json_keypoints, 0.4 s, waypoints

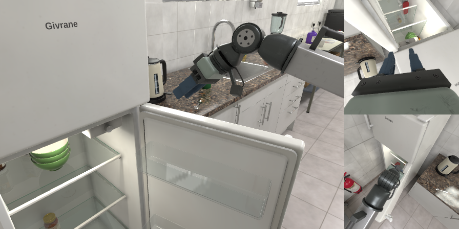R 938 227 1072, 64 32 -70, -18 95 27, 39. Camera 517 695 1316, 63 -64 -45, -71 -70 0
{"arm": {"points": [861.1, 188.6, 1155.9, 943.5, 199.3, 1064.4, 932.7, 255.4, 1080.4]}}

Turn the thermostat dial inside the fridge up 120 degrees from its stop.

{"arm": {"points": [837.1, 287.1, 1065.3, 947.4, 318.5, 1019.1, 925.4, 369.7, 1039.5]}}
